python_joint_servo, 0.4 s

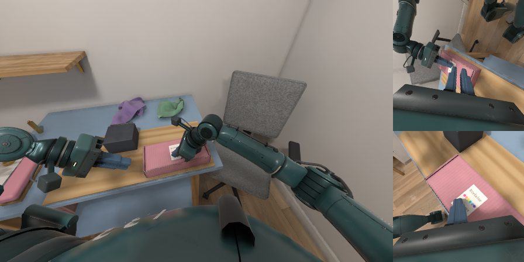R joints 54 6 -69 92 63 -69 -16, 400 161 81, 1 60 -80, 100 0 1, 0. L joints 91 117 -103 143 115 -47 -141, 274 261 174, 36 -65 -67, -31 59 -74, 10. Torso joints 382. Base. Camera 109 16 513, 70 15 -70, 20 -98 0
right.servo_j([0.940, 0.103, -1.201, 1.612, 1.095, -1.205, -0.286])
right.gripper.move(0.000)
left.servo_j([1.593, 2.043, -1.792, 2.503, 2.014, -0.819, -2.456])
left.gripper.move(0.010)
torso.move(0.382)
base.move(0.000, 0.000, 0.000)

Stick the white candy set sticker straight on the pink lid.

right.servo_j([0.935, 0.102, -1.203, 1.609, 1.094, -1.202, -0.290])
left.servo_j([1.592, 2.043, -1.792, 2.503, 2.014, -0.818, -2.455])
